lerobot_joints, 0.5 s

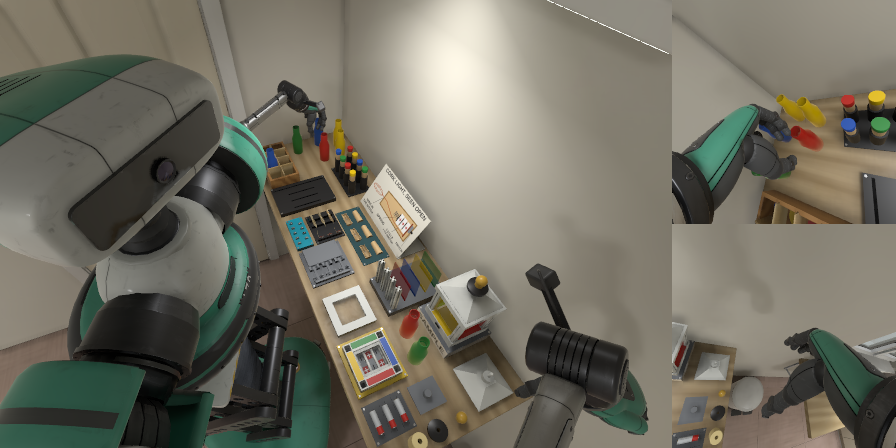R joints 113 40 -103 93 -104 68 -123, 577 -132 384, 0 0 -100, 100 0 0, 96, tips 15 -12 123, 21 106 124, 4 106 125, -13 107 122, -28 104 102. L joints -36 41 66 81 46 -61 8, 152 789 151, 0 0 -100, -51 -86 0, 32, tips 15 -24 124, 24 -70 125, 6 -70 125, -10 -40 66, -22 -39 59. Torso joints 363. Base. Camera 254 -248 894, -1 62 -78, 100 3 1
{"right_j1.pos": 113.4, "right_j2.pos": 39.9, "right_j3.pos": -103.3, "right_j4.pos": 93.2, "right_j5.pos": -103.8, "right_j6.pos": 68.1, "right_j7.pos": -122.6, "right_grip.pos": 100, "right_thumb_x.pos": 15.0, "right_thumb_y.pos": -12.0, "right_thumb_z.pos": 123.1, "right_index_x.pos": 21.1, "right_index_y.pos": 105.7, "right_index_z.pos": 124.2, "right_middle_x.pos": 4.0, "right_middle_y.pos": 106.3, "right_middle_z.pos": 125.3, "right_ring_x.pos": -12.5, "right_ring_y.pos": 106.7, "right_ring_z.pos": 121.6, "right_little_x.pos": -28.1, "right_little_y.pos": 104.4, "right_little_z.pos": 102.2, "left_j1.pos": -36.0, "left_j2.pos": 41.3, "left_j3.pos": 66.5, "left_j4.pos": 80.9, "left_j5.pos": 46.2, "left_j6.pos": -61.4, "left_j7.pos": 7.6, "left_grip.pos": 33, "left_thumb_x.pos": 15.0, "left_thumb_y.pos": -23.7, "left_thumb_z.pos": 124.1, "left_index_x.pos": 24.0, "left_index_y.pos": -70.3, "left_index_z.pos": 125.3, "left_middle_x.pos": 6.4, "left_middle_y.pos": -70.3, "left_middle_z.pos": 125.1, "left_ring_x.pos": -10.1, "left_ring_y.pos": -40.2, "left_ring_z.pos": 66.0, "left_little_x.pos": -21.7, "left_little_y.pos": -39.4, "left_little_z.pos": 59.4, "t1.pos": 362.5, "forward.pos": 0.0, "left.pos": 0.0, "turn_left.pos": 0.0}

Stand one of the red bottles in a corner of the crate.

{"right_j1.pos": 113.4, "right_j2.pos": 39.9, "right_j3.pos": -103.2, "right_j4.pos": 93.2, "right_j5.pos": -103.8, "right_j6.pos": 68.1, "right_j7.pos": -122.6, "right_grip.pos": 100, "right_thumb_x.pos": 14.9, "right_thumb_y.pos": -12.0, "right_thumb_z.pos": 123.1, "right_index_x.pos": 21.1, "right_index_y.pos": 105.6, "right_index_z.pos": 124.3, "right_middle_x.pos": 3.9, "right_middle_y.pos": 106.3, "right_middle_z.pos": 125.3, "right_ring_x.pos": -12.6, "right_ring_y.pos": 106.7, "right_ring_z.pos": 121.6, "right_little_x.pos": -28.2, "right_little_y.pos": 104.3, "right_little_z.pos": 102.2, "left_j1.pos": -32.1, "left_j2.pos": 47.0, "left_j3.pos": 62.5, "left_j4.pos": 72.4, "left_j5.pos": 50.0, "left_j6.pos": -58.7, "left_j7.pos": 1.8, "left_grip.pos": 33, "left_thumb_x.pos": 15.1, "left_thumb_y.pos": -23.5, "left_thumb_z.pos": 124.2, "left_index_x.pos": 24.0, "left_index_y.pos": -70.4, "left_index_z.pos": 125.3, "left_middle_x.pos": 6.3, "left_middle_y.pos": -70.3, "left_middle_z.pos": 125.1, "left_ring_x.pos": -10.1, "left_ring_y.pos": -40.3, "left_ring_z.pos": 65.6, "left_little_x.pos": -21.1, "left_little_y.pos": -39.5, "left_little_z.pos": 58.5, "t1.pos": 362.1, "forward.pos": 0.0, "left.pos": 0.0, "turn_left.pos": 0.0}
